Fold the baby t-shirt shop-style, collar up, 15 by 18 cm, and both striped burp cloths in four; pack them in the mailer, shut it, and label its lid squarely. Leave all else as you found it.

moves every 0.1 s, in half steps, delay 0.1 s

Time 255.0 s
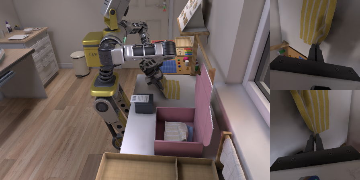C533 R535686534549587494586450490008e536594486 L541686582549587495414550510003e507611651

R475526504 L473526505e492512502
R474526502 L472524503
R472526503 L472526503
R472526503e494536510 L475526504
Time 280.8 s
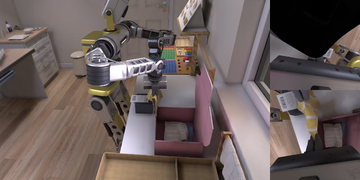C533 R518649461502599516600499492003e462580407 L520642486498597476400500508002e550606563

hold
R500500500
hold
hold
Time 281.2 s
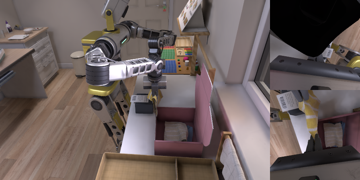C533 R518649461502599515600499492003e463580408 L520642487498597476400500508002e550606564

hold
hold
R496500493 L496500493
R491500487 L491500487
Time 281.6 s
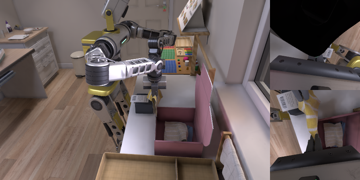C533 R518649461502599515600499492003e462580407 L520642486498597476400500508002e549606563

R484500477 L486500476
R480502470500502500500 L482500469500502500500
R478502464 L478502464
R476502461 L476504461
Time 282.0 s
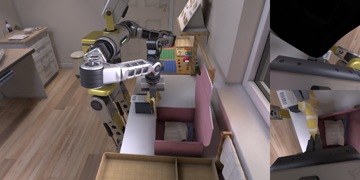C533 R514650455502599516600499491003e454583406 L517642481497597476400500509002e547606556

R472504458501502502500 L474504457499502498500
R472506458 L474504457
R472506458 L472504458
R470506457498502501500 L472506458498502501500
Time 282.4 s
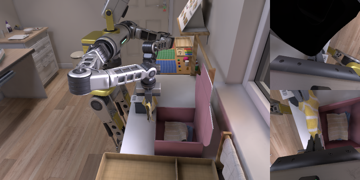C533 R509651447502599516600500490003e445587405 L512643473498597476400500510002e543605549

R469508455 L471510456
R470512457500502500500 L471514456500502500500
R476518465 L478518464
R485524474499502498500 L486522476499502498500
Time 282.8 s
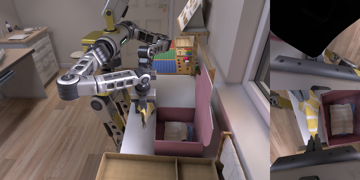C533 R502653437502599516599500489003e431594407 L505646462497597476401500511002e536606539

R495532485498502496500 L495530485498502496500
R499538489498502496500 L499538489500502496500
R501542493500500496500 L502544495500500496500
R503542496500500496500 L501542497498500496500
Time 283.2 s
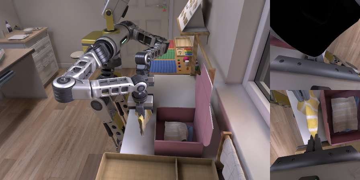C533 R500659433504599515599498488003e429595407 L503652459499597476401502512002e534608537

R504534498500502496500 L502534499498500496500
R502524499498502496500 L502524499
R500514500499500498500 L502512499
hold
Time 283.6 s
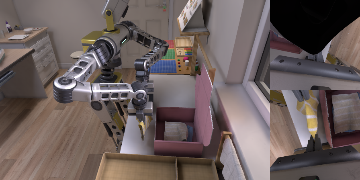C533 R501667433507599515599495488003e429595407 L504660458502597475401505512002e533611537

hold
L500500500
hold
hold
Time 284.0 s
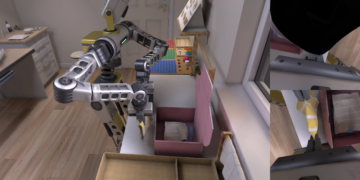C533 R501668433507599515599495488003e429595407 L504660458502597475401505512002e533612537

hold
hold
hold
hold
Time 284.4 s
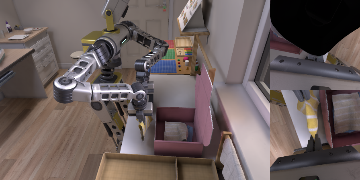C533 R501668433507599515599495488003e429595407 L504660458502597475401505512002e533612537

hold
hold
hold
hold
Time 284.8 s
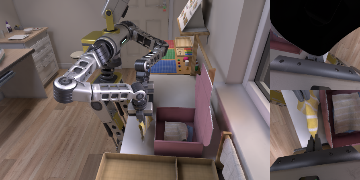C533 R501668433507599515599495488003e429595407 L504660458502597475401505512002e533612537

hold
R506500499 L506500499501500497500
R511500499 L513502500
R517500498499500498500 L520502499
R521502498 L524502499499500498500
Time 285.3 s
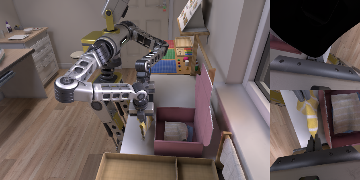C533 R502668433507599515599495488003e431595407 L506660458503597476401506512002e533611537

R526502498501500497500 L530504496
R530502496500502496500 L536504495500500496500
R531502495 L536504495e507490505
R530502496500500496500 L535506498498500496500
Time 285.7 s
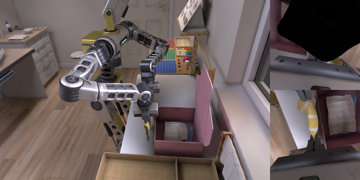C533 R508668432509599515599493488003e436593406 L512661457505597475401508512002e535611539

R528502497 L535506498498500496500
R528502497498500496500 L534506496
R528502497 L536506495501500497500
R528502497500500496500 L537506497500500496500
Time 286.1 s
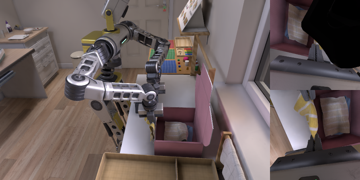C533 R515669432511598514599490488003e442592405 L520662457506597475401510512002e536610540

R528502497 L537506497
R526502498500502496500 L534508496500500496500
R528502497 L534510496500500496500
R526504498500500496500 L532510497
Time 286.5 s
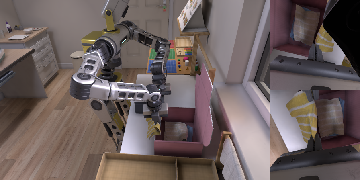C533 R521669431514598514598488488003e447591405 L528664456509596475401513512002e537610541

R528504497 L533512499500500496500
R528504497498500496500 L533512499
R528506497 L532514497
R526510498501500497500 L532516497499500498500
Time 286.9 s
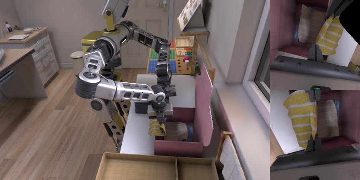C533 R528670431516598514598485488003e454590405 L536667455511596475402515512002e536611541

R525512496501500497500 L530520498498500496500
R527512495498500496500 L530522498500500496500
R527514495498500496500 L530522498
R527514495 L528522497501500497500
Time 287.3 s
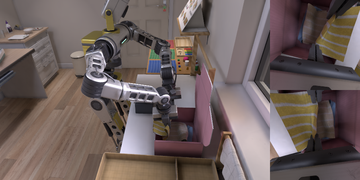C533 R533673430518597513598484489003e458590406 L542671455513596474402517512002e536612541

R525516496501502497500 L526524498500500496500
R525516496500500496500 L526524498500500496500
R525518496500500496500 L526524498500500496500
R524520495500500496500 L526526498500500496500
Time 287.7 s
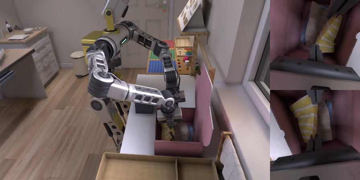C533 R539677429520597514598481488003e465592407 L548677454515595474403519512002e534615540

R526518494500500496500 L529524499500500496500
R527516495500500496500 L529522499502498495500
R526514494498502496500 L528518497
R522510496498502496500 L526514498501500497500
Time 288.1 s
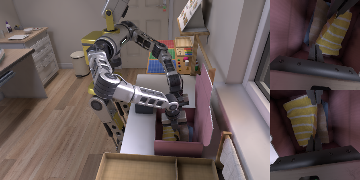C533 R545681429523596513597479488003e470594408 L554681453518595474403522511002e531616537

R518506496 L521510501
R512502496 L514508502501500497500
R507500496
hold
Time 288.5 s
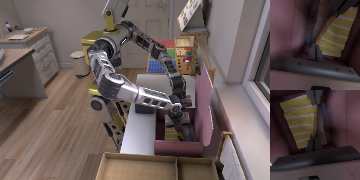C533 R548682428524596513597478488003e473595409 L557683453519594473403523512002e530617536

hold
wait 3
R504498496500500500511 L504500503500498500510
R511496495500500500526 L505500502500498500517
R513496496 L503498501
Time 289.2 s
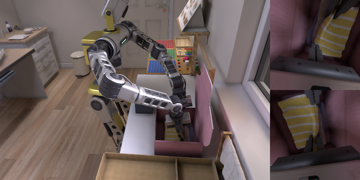C533 R549682428524596513597478488026e474595409 L558683453519594473403523511002e530617536

R513498498500500500505 L499496498500500500521
R511498499 L500494500
R509496500 L501494502
R506494499 L501494502
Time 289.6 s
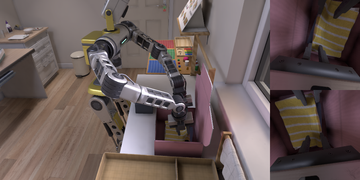C533 R552681427524596513597478488034e476595410 L558682453519594473403523511023e531616537

R508492498 L501492502
R508492498 L499488503
R506490499500500500503 L499486503500500500503
R504488500 L499486503e510488502
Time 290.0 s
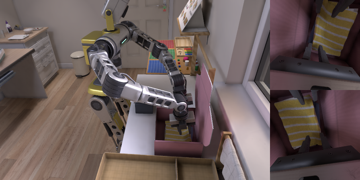C533 R553680427524596513597478488035e476595410 L558680454519594473403523511023e532616538

R504488500 L499484503
R503488501 L501482502
R502488499 L499482503
R500492500 L499488503
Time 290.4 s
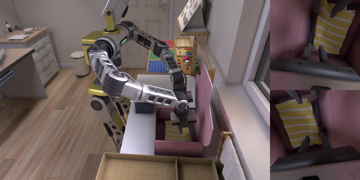C533 R554677427524596513597478488037e476594410 L558676454519594473403523511026e534613539

R500498500 L500496500
hold
hold
R498492501 L497492504
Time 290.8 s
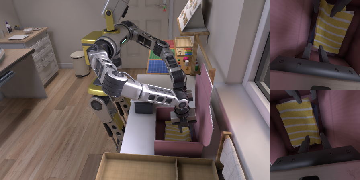C533 R554677427524596513597478488037e476594410 L558675454519594473403523511026e534613539

R497484499 L497484508
R496474497 L496474513
R494466496500500500497 L493468517500502500500
R487460497 L489464523
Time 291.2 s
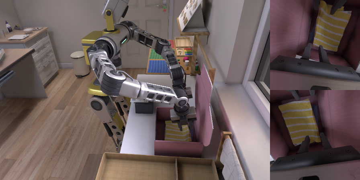C533 R553671427524596513597478488034e474592410 L557670457519594473403523512026e538611543

R485458496e474476493 L487462527
R479462493 L484464530
R474464488 L484466535
R468466485 L481470538e524480539
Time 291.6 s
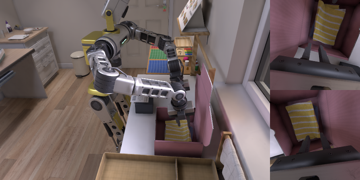C533 R549663425524596513597478488034e468588408 L554662464519594473403523512026e544608551

R464468482500500500496 L479472539
R464472482 L480476537
R465478484 L483480533
R471486488 L488488526
